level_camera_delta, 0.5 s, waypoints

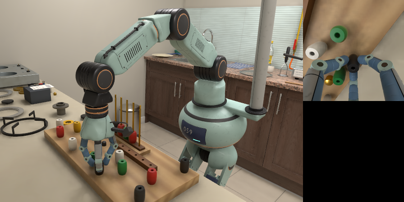R -135 386 588, 1 100 0, -75 1 -66, 23, tips 0 -19 147, 16 9 147, -18 10 147. Base. Camera 450, 1 31 95, 100 -4 0

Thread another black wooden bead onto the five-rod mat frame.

R519449522500500500484t500507497i490495495m509495496
